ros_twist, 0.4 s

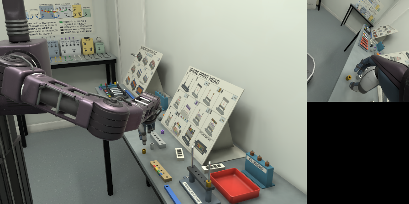R 426 36 65, 0 0 -100, -8 100 0, 28, tips 13 19 104, 20 60 105, 5 60 105, -8 34 56, -18 33 50. Base. Camera 413 -968 559, 5 94 -33, 100 -6 -3

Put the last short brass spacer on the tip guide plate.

twist: {linear: {x: -0.005, y: 0.021, z: -0.040}, angular: {x: 0.00, y: 0.02, z: 0.04}}
gripper: {position: 0.028}
thumb: {thumb_x: 0.000, thumb_y: 0.000, thumb_z: 0.000}
index: {index_x: 0.000, index_y: 0.000, index_z: 0.000}
middle: {middle_x: 0.000, middle_y: 0.000, middle_z: 0.000}
ring: {ring_x: 0.000, ring_y: 0.000, ring_z: 0.000}
little: {little_x: 0.000, little_y: 0.000, little_z: 0.000}
cmd_vel: {linear: {x: 0.000, y: 0.000}, angular: {z: 0.000}}
